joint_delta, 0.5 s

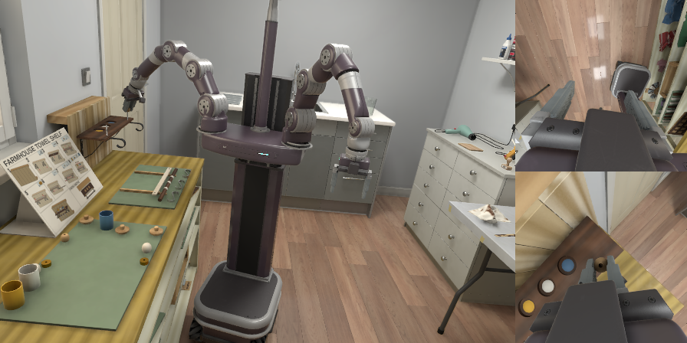R joints 112 34 22 71 0 23 0, -157 -737 275, -19 -46 -87, -93 36 0, 24. L joints 39 13 26 103 0 38 -39, 337 415 253, 0 0 -100, 0 -100 0, 94. Torso joints 767. Base. Camera 1524 352 739, -91 -20 -37, -25 96 10

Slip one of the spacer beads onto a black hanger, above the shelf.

R499509509501496479508476
